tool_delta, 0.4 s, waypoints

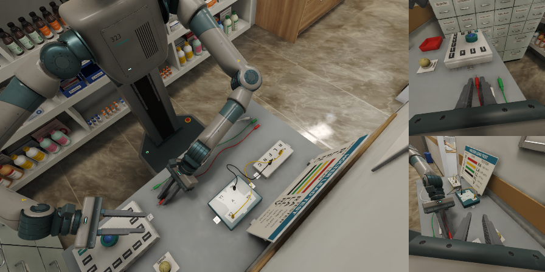R -270 675 100, 82 56 5, 7 0 -100, 33. L -263 854 214, -63 59 -50, -62 -1 79, 22. Base. Camera 874, -10 86 50, 99 11 0

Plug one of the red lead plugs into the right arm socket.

R500500500 L498500505501500500500 B500500500
